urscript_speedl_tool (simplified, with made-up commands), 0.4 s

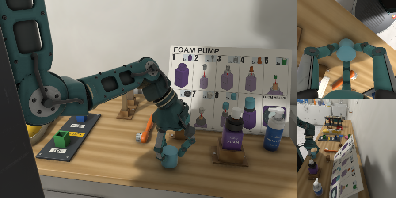R 57 434 556, 0 100 -1, -100 0 10, 41, tips 0 -30 152, 25 14 152, -24 14 152. Base. Camera 482, 0 44 90, 100 1 0

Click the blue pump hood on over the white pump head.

speedl(in_tool([-0.018, -0.065, -0.117, 0.00, 0.00, -0.08]), a=5)
rq_move(209)
set_thumb([0.000, 0.000, 0.000])
set_index([0.000, 0.000, 0.000])
set_middle([0.000, 0.000, 0.000])
set_base([0.000, 0.000, 0.000])
